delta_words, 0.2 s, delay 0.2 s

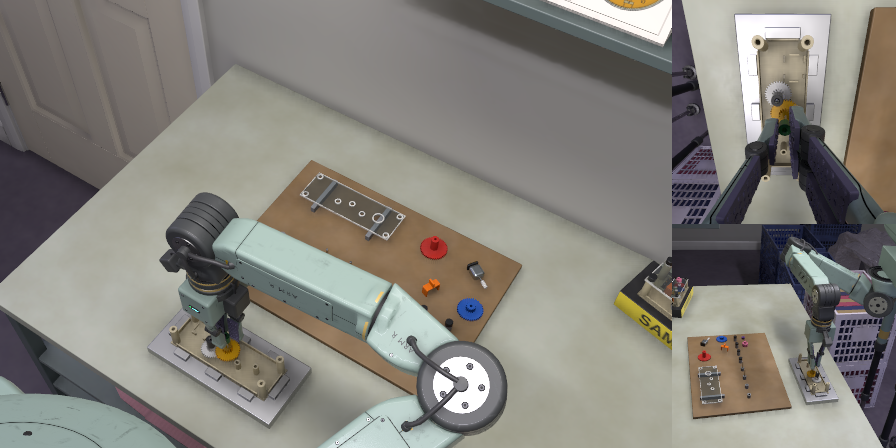R -156 1061 610, 0 100 0, 55 0 84, 10. Base. Camera 1148, 0 80 61, 100 -1 0

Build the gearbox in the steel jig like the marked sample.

R down 3 tipaway 1 close 10 B500500500
